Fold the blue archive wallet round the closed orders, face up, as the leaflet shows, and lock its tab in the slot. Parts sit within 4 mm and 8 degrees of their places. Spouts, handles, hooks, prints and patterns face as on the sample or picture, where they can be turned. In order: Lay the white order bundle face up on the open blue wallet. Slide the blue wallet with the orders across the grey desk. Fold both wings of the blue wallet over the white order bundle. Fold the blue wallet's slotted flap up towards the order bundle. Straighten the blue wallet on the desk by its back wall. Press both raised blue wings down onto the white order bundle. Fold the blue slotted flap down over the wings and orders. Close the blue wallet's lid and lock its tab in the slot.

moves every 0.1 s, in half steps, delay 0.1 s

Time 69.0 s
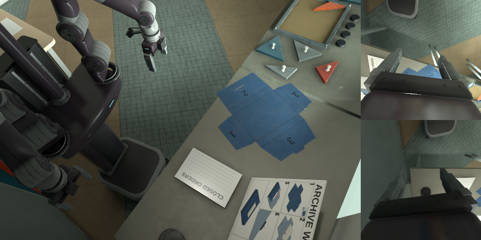C560 R400692291500600499542501591094e362597335 L461690425501600500542500591094e401598427

hold
R498496500 L500496500
R498486500e500486500 L500486500e500486500
R500472502e500470500 L498472500e500470500
R500460502e500460500 L498458502e500460500
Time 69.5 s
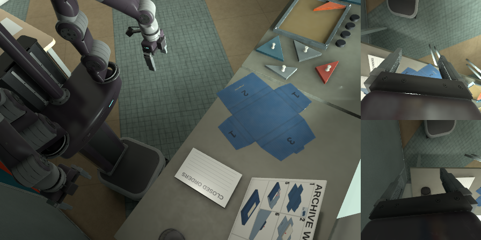C560 R400689291500600499542501591094e362594335 L461687425501600500542500591094e400595427

R498450500e498458504 L498450502e496458500
R498446500e496458504 L500448500e496458500
R500452500e498458502 L500452500e498458500
R500458500e500458500 L500458500e500460500
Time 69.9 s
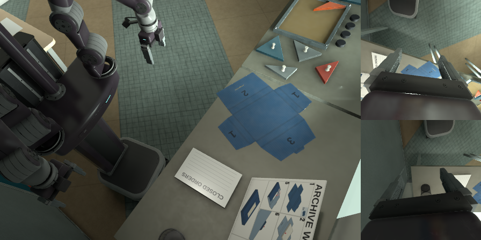C560 R399678291500600499542501591094e361585336 L461675425501600500542500591094e400586427

R500458500e500458500 L498460500e500458500
R500458500e500458500 L498458500e500458500
R500458502e500458500 L500458502e500458500
R498460502e500458500 L500460502e502458500
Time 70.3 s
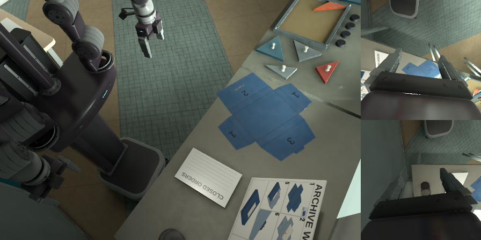C560 R400670291500600499542501591094e361576336 L461667425501600500542500591094e400577427

R498458500e500458500 L498460500e502458500
R500458500e500458500 L498458500e500458500
R500458500e500458500 L500458500e500458500
R498460500e500458498 L500460502e502458500
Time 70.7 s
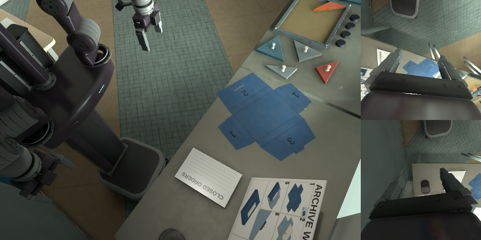C560 R400660290500600499542501591094e361567336 L461657425501600500542500591094e400568427

R498468500e504458496 L500466502e504460500
R500480502e505470495 L500480500e504470500
L498492500
hold
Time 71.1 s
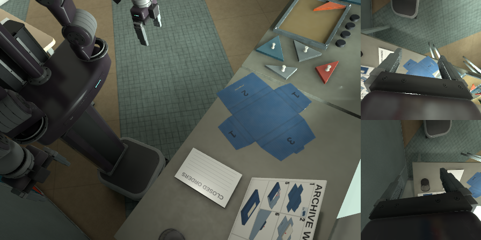C560 R400656291500600499542501591094e362561335 L461654425501600500542500591094e401562427

hold
hold
hold
B501501500
B506504499
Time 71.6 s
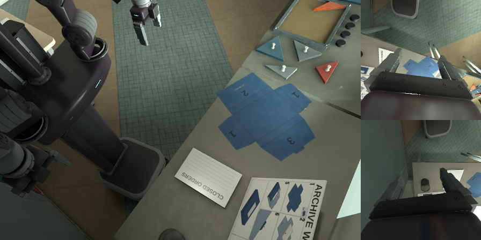C560 R400656291500600499542501591094e362561335 L461654425501600500542500591094e401562427

B514510497
B523516496
B531522494
B537527493
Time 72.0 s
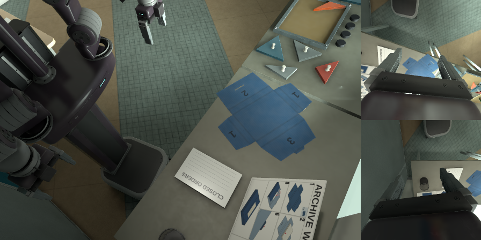C560 R408656292500600499543500590094e372561337 L471653426501600500543499590094e412562428

B543532492
B549535491
B552537490
B555539489
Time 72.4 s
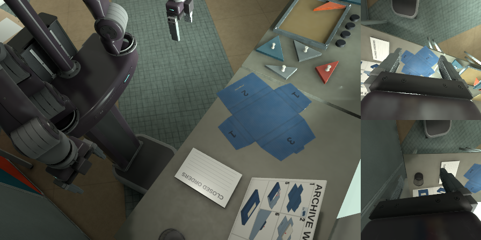C560 R431656296500600499545501589094e395561342 L497654428501600500545500589094e437562432

B556540489
B556540490
L502500500 B555539490
B552537490
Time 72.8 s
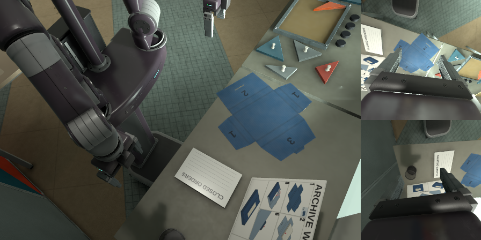C560 R457656299500600499548501588094e423561346 L528654429501600500548500588094e468562435

B547534491
B542530492
B537526493
B529521494
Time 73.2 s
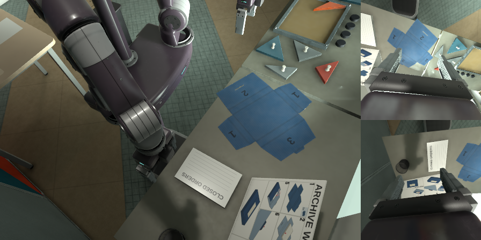C560 R478656301499600499550501587094e444561349 L552654429500600500550500587094e491562436

B521515496
B513510498
hold
hold
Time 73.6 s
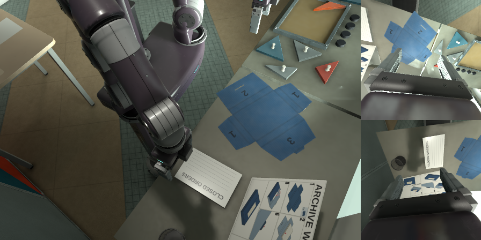C560 R485656302499600499551501586094e451561350 L560654429500600500551500586094e499562437

hold
hold
hold
hold
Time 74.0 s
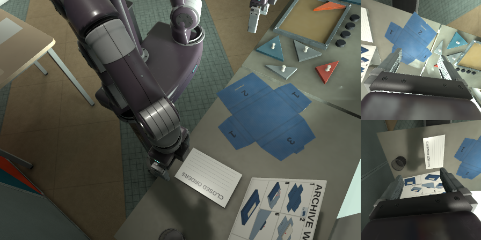C560 R483656301500600499551501586094e451561350 L558654429501600500551500586094e499562437

hold
hold
hold
R494502501 L496502496
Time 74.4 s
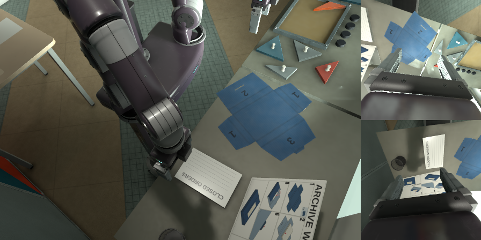C560 R484656301500600499551501586094e451561350 L559654429501600500551500586094e499562437

R487518507500496500500 L503518474500496500500
R480536514500492500500 L508538451500492500500
R474552519500488500500 L512554429500488500500
R467562522500486500500 L514564417500486500500
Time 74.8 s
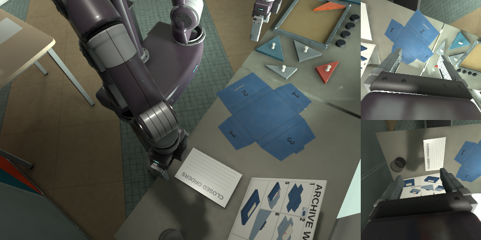C560 R480664304500600500546500589094e452562349 L560661420500600500546499589094e506563434

R465564522500486500500 L513568411500486500500
R467564522500486500500 L513568409498484498500
R467566522500484500500 L509568410498484498500
R469566523498484500500 L507570410498484500500
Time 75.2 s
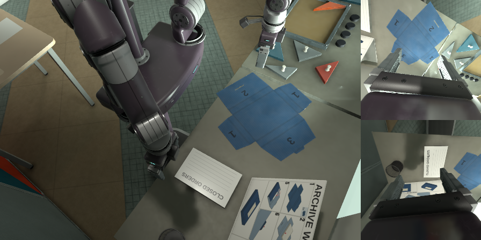C560 R473678309500600500536500593094e454563343 L563676401500600501536499593094e520569423

R475566521498486500500 L502570412496486500500
R482566518500486500500 L496572411496486500500
R486566516500484500500 L492572412498484498500
R490568515500484500500 L488572414498484498500e533550423
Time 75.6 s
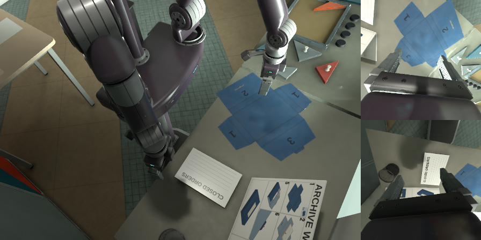C560 R469693313500600500525500597094e460569330 L563691382500600501525499597094e530579408

R494568515500484500500 L484570414498484500500
R496566518500486500500 L484570414498484500500
R498566520498486500500 L482572413496484500500
R498566520498484500500 L480570415496484500500
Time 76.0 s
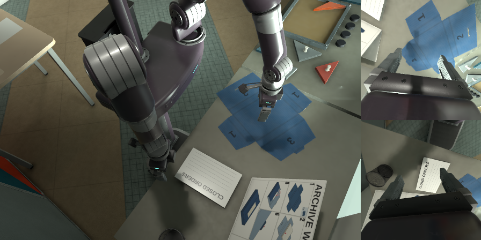C560 R469711316500600500512500599094e470581315 L559709360500600501512499599094e534592392

R498566518498484500500 L478570417498484500500
R498568516500484500500 L475572419498486498500
R501566512500484500500 L473572420496486498500
R501566510500486498500 L471570424496484500500
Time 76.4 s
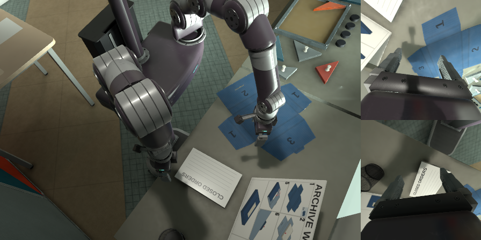C560 R469724319500600500501500600094e478599305 L555722345500600501502499600094e533608378

R505564509500486498500 L468568430498484500500
R507564507500486500500e487554545 L466568434498486500500e489546471
R512564503498486500500 L463568437496486500500
R514562504498486500500 L463568441498486500500
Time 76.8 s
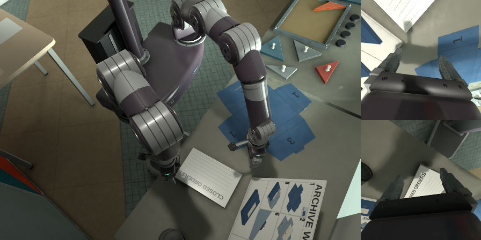C560 R471739319500600500491500600094e479613308 L547737330500600501491499600094e529624367

R516556502500486500500 L467562442498486500500
R516552498500488500500 L470558448498488500500
R514544498500490500500 L475546457498490500500
R510532501500492500500 L479534469498492500500
